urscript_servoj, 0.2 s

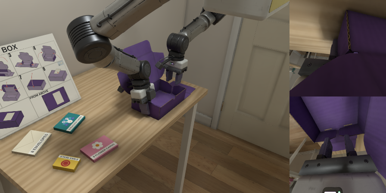R joints 40 29 -98 111 36 -80 3, 273 -73 880, 0 -1 -100, 100 -4 0, 37. L joints 49 32 -112 98 59 -60 80, 267 139 821, -27 0 -96, 1 -100 0, 6. Torso joints 706. Base. Camera -238 873 1408, 50 -71 -51, -80 -60 5
servoj([0.6933, 0.5044, -1.7053, 1.9355, 0.6328, -1.3923, 0.0509]) # right
rq_move(155) # right
servoj([0.8508, 0.5501, -1.9544, 1.7151, 1.0356, -1.0547, 1.3900]) # left
rq_move(238) # left
set_torso([0.706])
set_base([0.000, 0.000, 0.0000])

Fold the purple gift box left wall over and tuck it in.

servoj([0.6512, 0.5746, -1.6443, 1.9912, 0.6223, -1.4079, 0.2010]) # right
rq_move(189) # right
servoj([0.8404, 0.5379, -1.9549, 1.6775, 1.0948, -1.0480, 1.3451]) # left
rq_move(237) # left
